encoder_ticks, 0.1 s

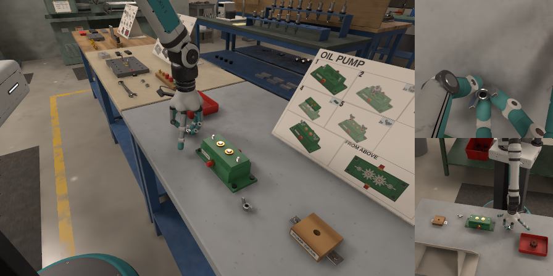R joints -25 50 99 0 31 32, 562 228 15, 0 0 -100, 99 -13 0, 17, tips 0 -16 147, 113 -36 129, 9 12 147, -10 14 147, -111 -36 131. Torso joints 750. Base. Camera 422 -411 432, 26 78 -57, 95 -31 0
1767,2614,3170,2047,2399,2413,17,0,-16,147,113,-36,129,9,12,147,-10,14,147,-111,-36,131,750,0,0,2048

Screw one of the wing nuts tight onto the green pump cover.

1767,2614,3170,2047,2399,2413,0,0,-12,147,112,-37,129,6,9,147,-7,9,147,-112,-37,129,750,0,0,2048
